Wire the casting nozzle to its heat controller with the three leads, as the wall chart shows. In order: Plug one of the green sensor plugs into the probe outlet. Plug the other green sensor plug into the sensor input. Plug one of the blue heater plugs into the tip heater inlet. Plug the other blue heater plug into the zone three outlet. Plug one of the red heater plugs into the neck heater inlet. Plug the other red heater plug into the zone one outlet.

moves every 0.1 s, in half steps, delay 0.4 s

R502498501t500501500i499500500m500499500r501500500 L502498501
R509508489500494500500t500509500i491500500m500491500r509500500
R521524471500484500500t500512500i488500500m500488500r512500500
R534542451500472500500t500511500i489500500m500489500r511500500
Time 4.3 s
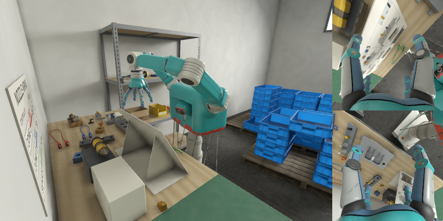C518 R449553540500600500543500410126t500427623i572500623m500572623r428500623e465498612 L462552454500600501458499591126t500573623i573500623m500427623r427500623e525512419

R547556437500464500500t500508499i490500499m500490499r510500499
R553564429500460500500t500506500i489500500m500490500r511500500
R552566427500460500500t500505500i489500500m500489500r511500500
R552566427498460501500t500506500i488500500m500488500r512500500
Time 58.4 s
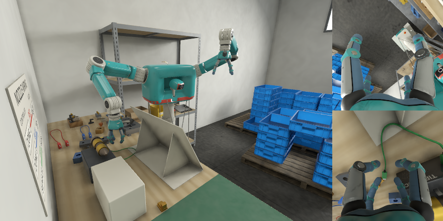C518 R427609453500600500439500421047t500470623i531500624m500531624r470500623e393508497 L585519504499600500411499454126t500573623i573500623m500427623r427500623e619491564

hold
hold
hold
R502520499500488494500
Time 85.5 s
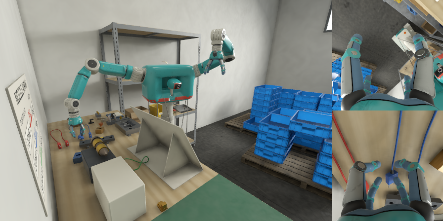C518 R348619495500600500598500480044t500471623i529500623m500529623r471500623e371510537 L574519507499600500407499463126t500573623i573500623m500427623r427500623e614491563

R514464536
hold
hold
R499500498
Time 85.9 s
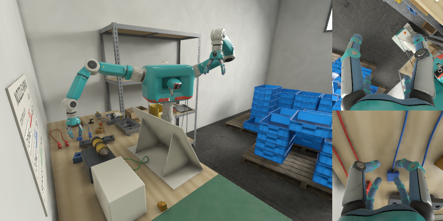C518 R346618495500600500598500480052t500467623i532500623m500532623r468500623e371511535 L574519506499600500407499463126t500573623i573500623m500427623r427500623e614491563

hold
hold
hold
hold
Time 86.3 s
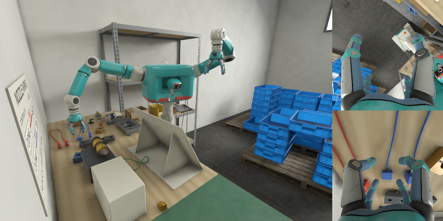C518 R347615499500600500598500480066t500460623i540500623m500540623r460500623e369507542 L574519507499600500407499463126t500573623i573500623m500427623r427500623e614491563

hold
R501520502505502505500
R501540502510504507500
R500546500510502506500
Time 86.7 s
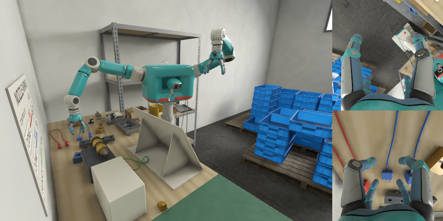C518 R347615499500600500598500480066t500460623i540500623m500540623r460500623e369507542 L574519507499600500407499463126t500573623i573500623m500427623r427500623e614491563

R500538500
R501522502e501518489
hold
hold
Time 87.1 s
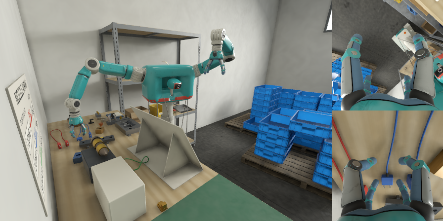C518 R347621499497600505598504479066t500460623i540500623m500540623r460500623e370509537 L574519507499600500407499463126t500573623i573500623m500427623r427500623e614491563

Rt500504500i496500500m500496500r504500500
Rt500512500i488500500m500488500r512500500
Rt500512500i488500500
R499500502t500511500i488500500m500488500r512500500
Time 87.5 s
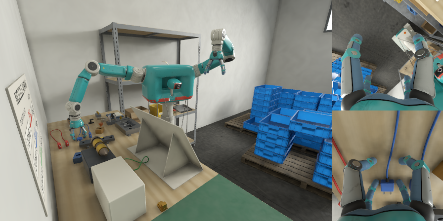C518 R348625499497600506598504479066t500460623i540500623m500540623r460500623e371513534 L575519507499600500407499463126t500573623i573500623m500427623r427500623e614491563

Rt500505500i494500500m500495500r505500500
Rt500504498i493500497m500494498r506500498
Rt500513494i479500490m500477491r522500491
Rt500522488i468500480m500465480r535500481
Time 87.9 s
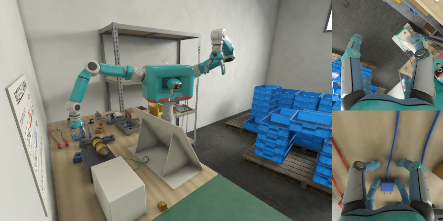C518 R348625499497600506598504479047t500471623i530500623m500531623r468500623e371513534 L575519507499600500407499463126t500573623i573500623m500427623r427500623e614491563

Rt500524487i468500479m500465478r535500478
Rt500490506i515500508m500512507r488500507
Rt500482509i524500512m500520511r481500511
Rt500479509i528500512m500524511r477500511
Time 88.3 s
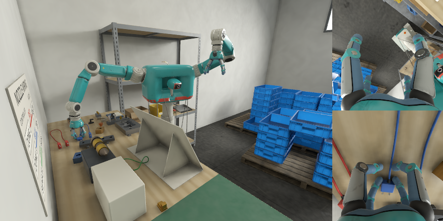C518 R348625499497600506598504479024t500481620i515500619m500519619r480500619e371513534 L574519507499600500407499463126t500573623i573500623m500427623r427500623e614491563

Rt500492503i513500504m500518506r490500504
Rt500500499i502500500r495500501
Ri496500499
Ri497500499m500506501
